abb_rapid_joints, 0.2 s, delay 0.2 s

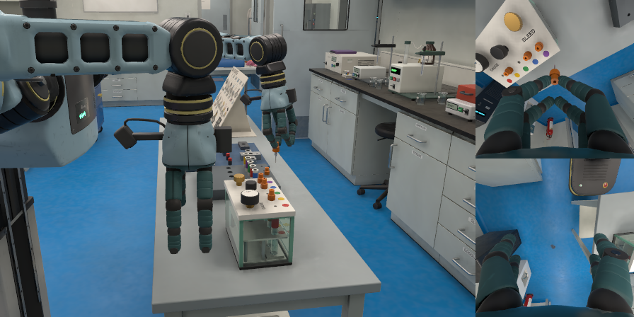R joints 23 109 -15 124 -71 88 117, 350 -383 279, 0 0 -100, 0 100 0, 112, tips 19 -66 131, 19 66 131, -19 66 131, -19 -66 131. L joints 97 33 -93 88 90 -80 -64, 554 105 238, 18 -10 -98, 49 87 1, 7, tips 18 11 131, 19 -12 130, -19 -8 129, -19 7 129. Torso joints 729. Base. Camera 375 -918 540, 6 95 -32, 100 -7 0
T_ROB_R: MoveAbsJ [22.5,108.6,-14.6,123.7,-70.8,87.8,117.3], vmax, fine, tool0;
T_ROB_R: g_MoveTo 111.7;
T_ROB_R: Set_thumb [18.6,-65.8,131.2];
T_ROB_R: Set_index [18.6,65.7,131.2];
T_ROB_R: Set_middle [-18.6,65.7,131.2];
T_ROB_R: Set_ring [-18.6,-65.7,131.2];
T_ROB_L: MoveAbsJ [97.1,32.7,-93.0,88.0,90.3,-80.4,-63.6], vmax, fine, tool0;
T_ROB_L: g_MoveTo 7.3;
T_ROB_L: Set_thumb [18.4,11.4,130.7];
T_ROB_L: Set_index [18.6,-12.0,130.3];
T_ROB_L: Set_middle [-18.6,-7.8,128.8];
T_ROB_L: Set_ring [-18.6,7.2,128.9];
Set_torso [729.3];
Set_base [0.0,0.0,0.0];

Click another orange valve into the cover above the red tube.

T_ROB_R: MoveAbsJ [22.6,108.6,-14.5,123.6,-70.7,87.9,117.3], vmax, fine, tool0;
T_ROB_L: MoveAbsJ [96.4,12.7,-92.3,77.7,91.5,-79.5,-65.4], vmax, fine, tool0;
T_ROB_L: g_MoveTo 0.0;
T_ROB_L: Set_thumb [18.4,7.3,129.0];
T_ROB_L: Set_index [18.6,-6.2,128.0];
T_ROB_L: Set_middle [-18.6,-7.4,128.7];
T_ROB_L: Set_ring [-18.6,6.3,128.5];
Set_torso [728.5];
